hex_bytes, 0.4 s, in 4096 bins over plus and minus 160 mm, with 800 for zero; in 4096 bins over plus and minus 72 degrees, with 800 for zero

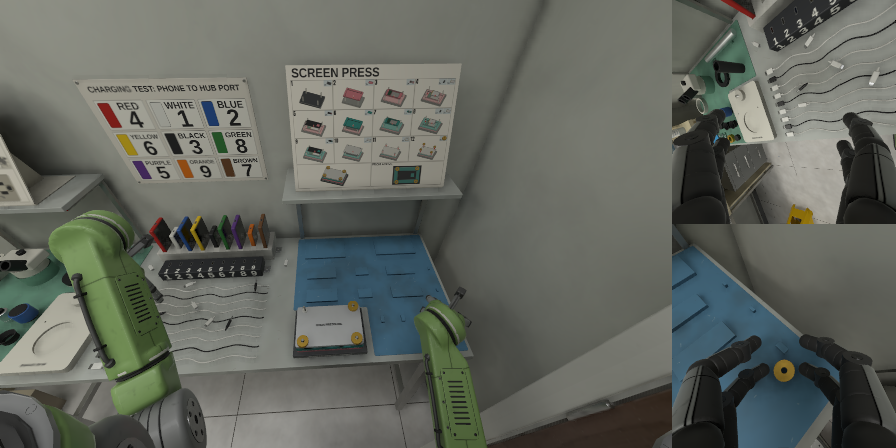R 311 665 345, 44 75 50, 75 0 -66, 42, tips 18 -32 147, 18 25 146, -18 25 146, -18 -26 146. L -489 496 320, -46 86 21, 81 50 -29, 126, tips 18 74 147, 18 -74 146, -18 -74 146, -18 74 147. Base. Camera 719, 0 67 74, 100 0 0

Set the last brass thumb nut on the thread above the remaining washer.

7FB80480E800800800AF8800806807800876816800876818800787818800800800800800800000800800800800800800800800800800800800800800800
